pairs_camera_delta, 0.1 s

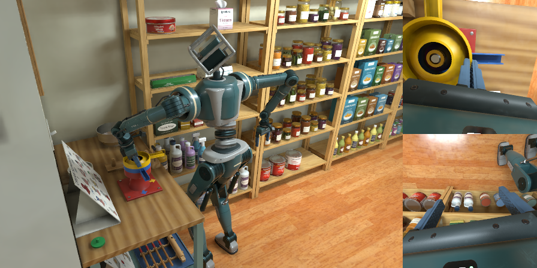R 425 56 2120, 0 90 44, -72 30 -62, 110. L -305 146 1476, 30 79 53, 33 43 -84, 3. Base. Camera 1751, 0 -89 -45

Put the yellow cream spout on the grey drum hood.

R: position x=+0 y=+0 z=+0 | L: position x=+1 y=+1 z=+1 rotation rx=+0.1 ry=-0.1 rz=+0.2 grip=+11 | base forward=+0 left=+0 turn_left=+0.0
